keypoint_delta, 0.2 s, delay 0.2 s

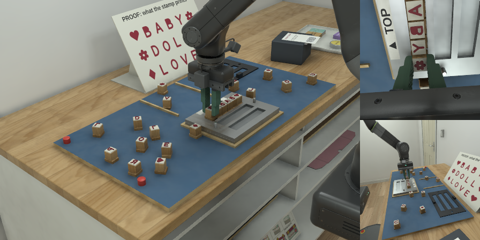R 58 544 1034, 0 100 0, 74 0 -67, 19. Camera 604, -2 48 87, 100 4 0

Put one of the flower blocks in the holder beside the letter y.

R502509501488500509510501489
